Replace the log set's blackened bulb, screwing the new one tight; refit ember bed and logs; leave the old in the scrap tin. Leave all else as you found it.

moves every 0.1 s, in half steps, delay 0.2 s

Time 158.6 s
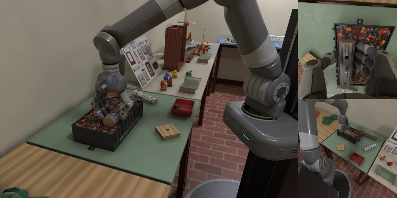C524 R469601436500600500406500534055t500459676i530537678m500538679r470538678e555488417

R495438513r500503500
R486442544
R477458575e482508521
R472480594e465518526
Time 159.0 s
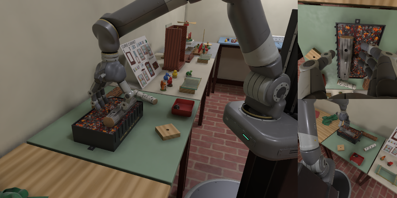C524 R469590439500600500406500534073t500451676i530547678m500547679r470547678e558485418

R469494597e457524531
R467500601e455528537
R469502602e457532542
R469500602e458536546
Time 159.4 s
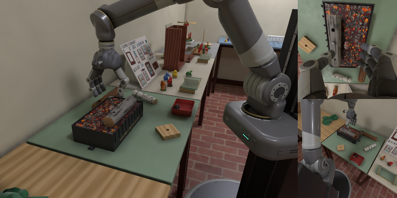C524 R462586459500600500406500534074t500450676i530547678m500547679r470547678e552489424

R467500601e456538550
R468500599e457542554
R468504599e460548558
R471514598e458554561
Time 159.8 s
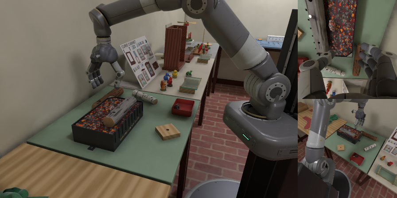C524 R455586482501600500406501534074t500450676i530547678m500547679r470547678e541497435

R471528596e460560562
R474550582
R479570563
R486576539
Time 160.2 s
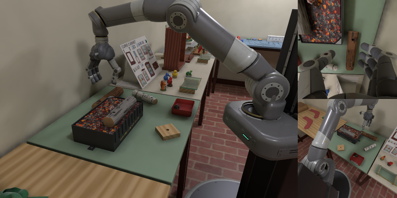C524 R448591503501600500406501534074t500450676i530547678m500547679r470547678e532510448

R492572521
R498552506
R500530500
R501512498
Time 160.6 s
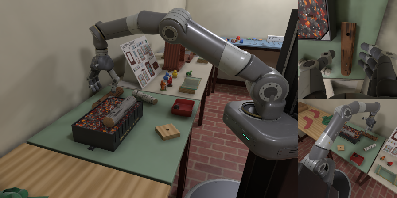C524 R446607511501600500406501534074t500450676i530547678m500547679r470547678e526521456

hold
R500500500
hold
hold
hold
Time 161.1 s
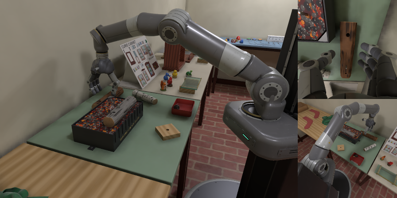C524 R446609511500600500406500534074t500450676i530547678m500547679r470547678e526521456

R501506498
R501514498
R499528497
R498536499
R500538500
